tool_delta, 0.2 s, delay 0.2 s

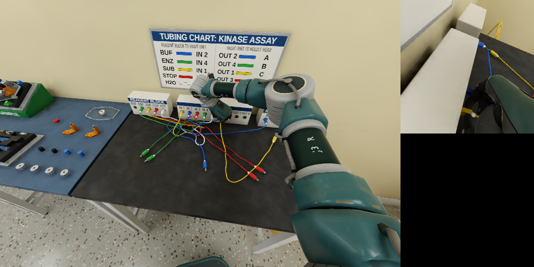R 102 483 567, -2 96 28, 96 10 -26, 1, tips 14 35 107, 18 57 110, 6 45 63, -11 43 56, -22 42 51. Base. Head -12 46. Camera 528, 0 72 69, 100 0 0

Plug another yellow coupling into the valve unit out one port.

R503505498500500500511t504493501i499510497m500498507r500498509l501497508 B500500500
